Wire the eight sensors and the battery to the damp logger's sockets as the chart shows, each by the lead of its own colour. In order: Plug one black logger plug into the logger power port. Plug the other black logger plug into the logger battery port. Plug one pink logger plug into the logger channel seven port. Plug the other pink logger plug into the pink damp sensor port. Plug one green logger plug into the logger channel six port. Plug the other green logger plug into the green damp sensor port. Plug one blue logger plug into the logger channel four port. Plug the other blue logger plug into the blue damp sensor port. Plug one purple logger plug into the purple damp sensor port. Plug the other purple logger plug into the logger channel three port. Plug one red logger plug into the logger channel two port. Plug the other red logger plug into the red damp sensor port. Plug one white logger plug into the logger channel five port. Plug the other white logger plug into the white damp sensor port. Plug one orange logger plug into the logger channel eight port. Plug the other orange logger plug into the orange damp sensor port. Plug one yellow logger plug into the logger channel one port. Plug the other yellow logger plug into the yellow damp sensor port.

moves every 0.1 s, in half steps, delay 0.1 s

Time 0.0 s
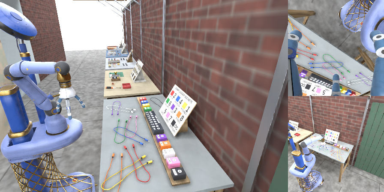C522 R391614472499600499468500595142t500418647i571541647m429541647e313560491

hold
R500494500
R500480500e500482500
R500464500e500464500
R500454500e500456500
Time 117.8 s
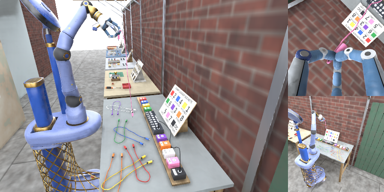C522 R461513533576563481494535593000t500492633i506503630m494507634e377539512

hold
hold
hold
hold
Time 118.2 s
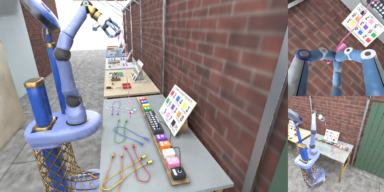C522 R461513533576563481494535593000t500492633i506503630m494507634e377539512

hold
hold
hold
hold
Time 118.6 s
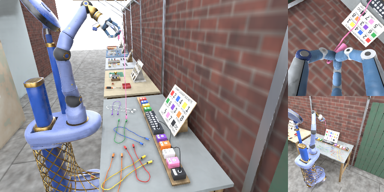C522 R461513533576563481494535593000t500492633i506503630m494507634e377539512

hold
hold
hold
hold
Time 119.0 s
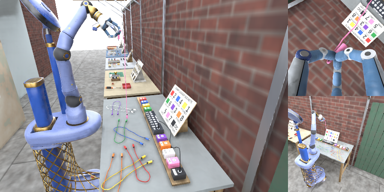C522 R461513533576563481494535593000t500492633i506503630m494507634e377539512

hold
hold
hold
hold
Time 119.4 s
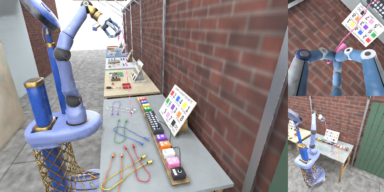C522 R461513533576563481494535593000t500492633i506503630m494507634e377539512

hold
hold
R501504504
R504508511500500502500
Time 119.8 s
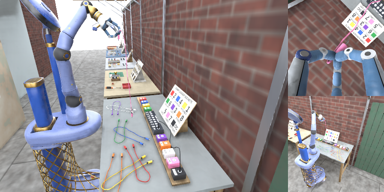C522 R461513533576563481494535593000t500492633i506503630m494507634e377539512

R508514520499500506500
R511520529498500510500
R514526533498500510500t500513490i488494491m516487484
R517530540498500512500t500511492i491495494m513488487
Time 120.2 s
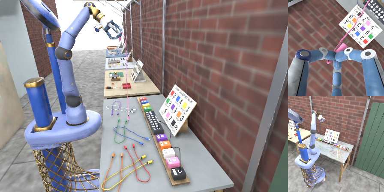C522 R463518539572567480492536593000t500492633i506503630m494507634e378538516

R517530540498500512500
R516530542498500512500t500512491i490494492m515488485
R517530540498500512500t500513490i488493490m517487483
R516530542498498512500t500515489i487493489m518486482
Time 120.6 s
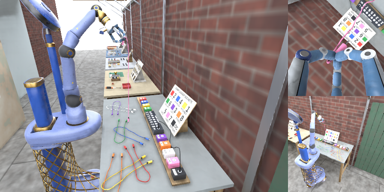C522 R467525548565573479489537592000t500492633i506503630m494507634e380537527

R515532540496498511500
R516536536496498511500m518486481
R516542532496500509500i486492488
R516550532496500509500
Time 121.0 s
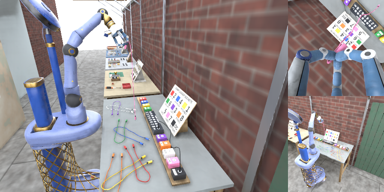C522 R470532555559577477485539591000t500493633i506504630m494507634e380537535

R515564525495500513500
R517584519494500519500
R519606508493500523500
R517622497495498526500
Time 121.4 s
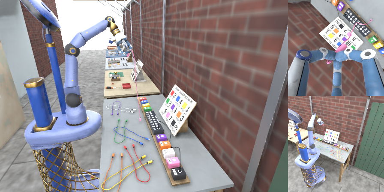C522 R474552560548583472480541589000t500493634i506504630m494507634e381538542

R515630485497500524500
R512634478498500522500e505500495
R511636474501500518500e506500491
R512636470502500513500e505500495
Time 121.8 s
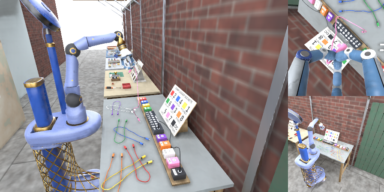C522 R476582555533590471473539588000t500493634i506504630m494507634e381538542

R510634467505502507500e503498494
R510634469506502499500
R510632469506500489500
R510628469508500479500
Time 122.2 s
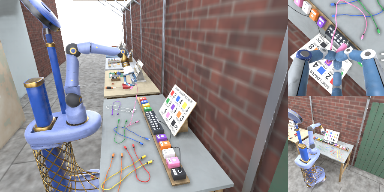C522 R479612548532591473474536590000t500493633i506504630m494507634e382538542

R512620468508500471500
R517610473507500463500e502502511
R527606479508500457500e509514569
R538600485509498455500
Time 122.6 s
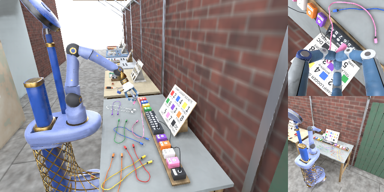C522 R483637542554581477484536592000t500493633i506504630m494508634e383539549

R561584491506498456500
R580570497505498462500e575616680
R597560502503498474500m518485481e590618625
R604552510503498484500e593600569
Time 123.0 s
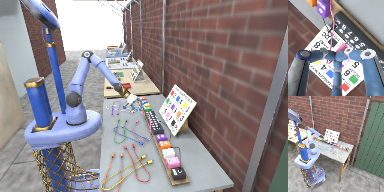C522 R500653541573565480493536593000t500493633i506504630m494508634e398560583

R597552513e585580533
R585554514501498496500e575566514
R561550514
R539546511
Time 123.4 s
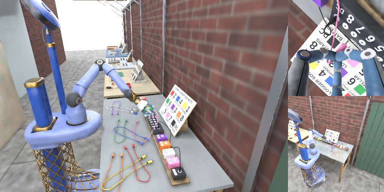C522 R518664543575563480494536593000t500493633i506504630m494508635e414575588

R521534508
R511522506
R504510503t500513490i488493490m517486483
Rt500511492i490495493m514488487
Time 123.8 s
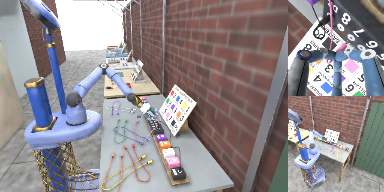C522 R521669544576563481494536593000t500493633i506504630m494508635e417581590

hold
hold
R500500498506500491500
R499502496513500484500
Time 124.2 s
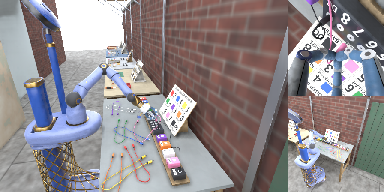C522 R521669544576562481494535593000t500493634i506504630m494508635e417581590

R498500498514500480500t500512491i489494492m515487485
R499500496514500482500t500511491i490494492m514487486
R499500496508500489500t500512491m515487485
R500500498t500511491m514487486
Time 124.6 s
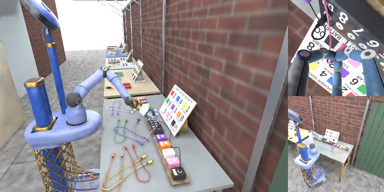C522 R521669544584553487498526597000t500493634i506503630m494508635e417588594

R500500500500500498500
hold
hold
R498504500498500502500
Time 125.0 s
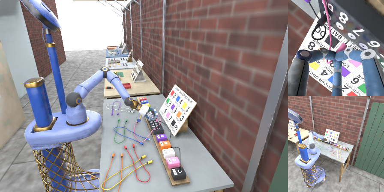C522 R521669544584553487499526597000t500493634i506503630m494508635e417589595

R498506500497500504500
R500510500
R500512500
R500512500
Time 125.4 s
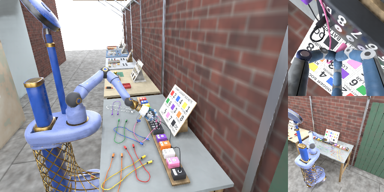C522 R521672544583554487498527596000t500493634i506503630m494508635e418590595

R500510500
R500510500
R500508500t500512491m515487485
Rt500513490i488493491m516486484
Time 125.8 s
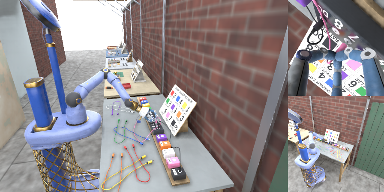C522 R520673544583554487498527596000t500493634i506503630m494508635e418592596

Rt500514489i486493489m518485482
Rt500515488i486492488m519485480
hold
hold
R500504498
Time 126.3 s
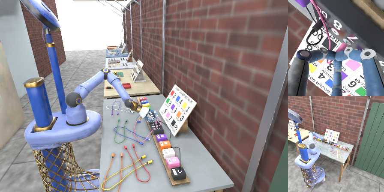C522 R520673544583554487498527596000t500493634i506503630m495508635e418592596

R500508498
R500512500
R500514500
R500518500
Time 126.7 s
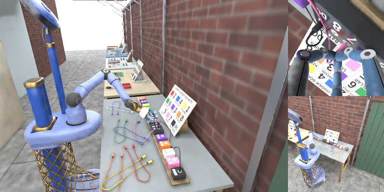C522 R520674543584553487498527596000t500492634i506503630m494507635e418594596

R502522500
R502524500
R500524500
R502526500
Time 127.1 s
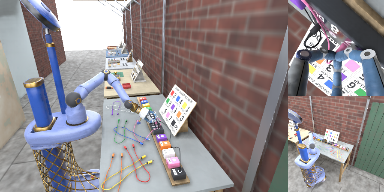C522 R520676543584553487498527596000t500492633i506503630m494507635e419596597

R502528500499500504500
R502530500
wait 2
R502526498
R502522498
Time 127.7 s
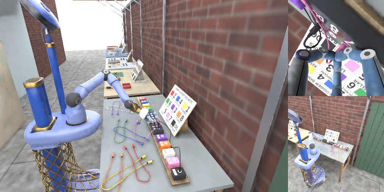C522 R520676544584553487498527596000t500492633i506503630m494507634e419595597

R502518498
R502512498
R502514498
R502516498
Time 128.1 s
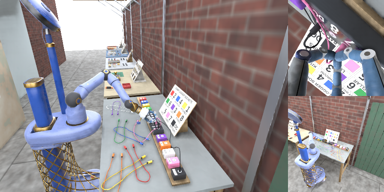C522 R520676543583554487498527596000t500492633i506503630m494507635e419595596

R502522500
R502528500
R502534498
R502540498
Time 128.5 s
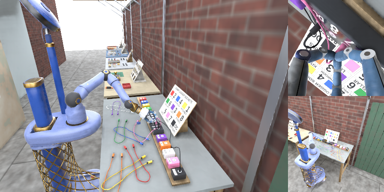C522 R520676543584553487498527596000t500492633i506503630m494507634e419596597

R502542498m519486481
R506504499500500502500
hold
R506506499500500498500
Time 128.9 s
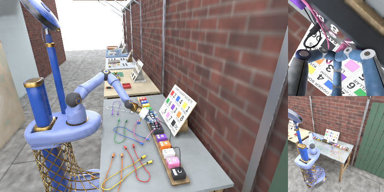C522 R521675543584553487498527596000t500492633i506503630m495507635e418595597

hold
hold
R504506501
R504504501
Rt500510492i491495493m513489486
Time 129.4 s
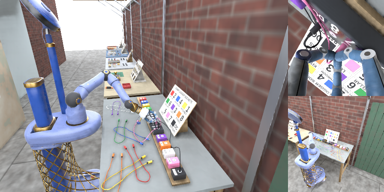C522 R520675544584553487498527596000t500492633i506503630m495507635e418596597

Rt500500497i500501499m502496494
Rt500494499i506504502m493500497
Rt500493500i507505503m492501498
Ri508506504m492501500
Ri509506505m496501501
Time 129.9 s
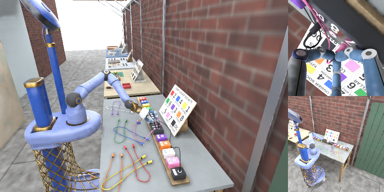C522 R521675543584553487498527596008t500486632i507504629m488507632e419595597

Ri510506506m499500501
Rt500498500i512507506m499501500
Rt500495500i516509506m496502500
Ri517510506
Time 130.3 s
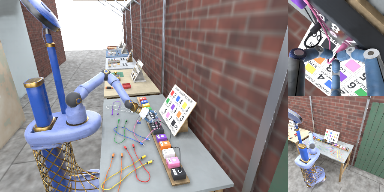C522 R521675543584553487498526596014t500483633i510506630m486508632e419595596

Ri517510505
Ri517510506m499501500
Ri517509506
Ri517509506
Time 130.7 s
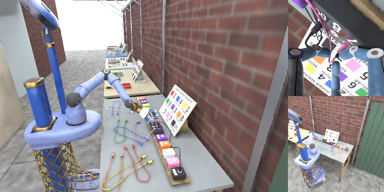C522 R521675543583554487498526596022t500480633i514509630m482510633e419594596

R497506504i517509506
R493500503i518509506
R487488504
R481472504i514506504
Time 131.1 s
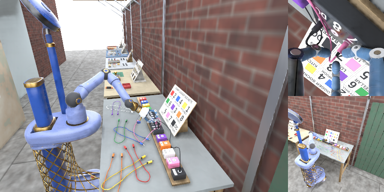C522 R520674543583554487498526596027t500479633i520513634m482510633e417592596

R475456505i509503502
R473442505i495496499
R475430503i488494497
R479428502i488494496
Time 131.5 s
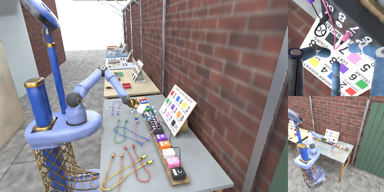C522 R515663545584553487498527596033t500479633i528515636m482510633e409581596

R487434502i492496497
R494442501
R498458500
R500474498
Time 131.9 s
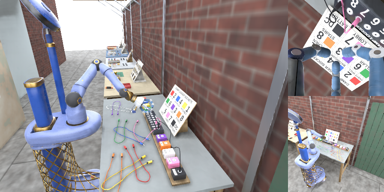C522 R512649545584553487498527596025t500480633i518510633m482510633e403570591

R500486500
hold
hold
hold
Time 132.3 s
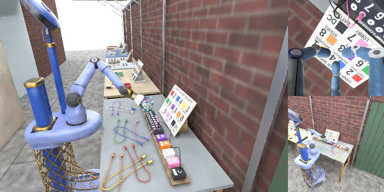C522 R512647545584553487498527596025t500480633i518510633m482510633e402568590

hold
R502492500502502498500
R502470502505504495500e487484491
R501442504509508487500e469472490
R499414506514514482500e454464487
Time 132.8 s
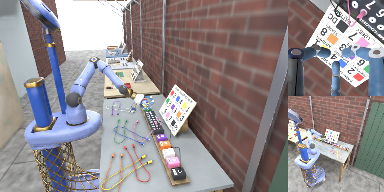C522 R512644545585552487500525597025t500480633i518510633m482510633e401567589

R495396507520518479500e441458480
R485384501530522479500e431450468
R475384493540526481500e425446455
R466396487550528485500e424444441
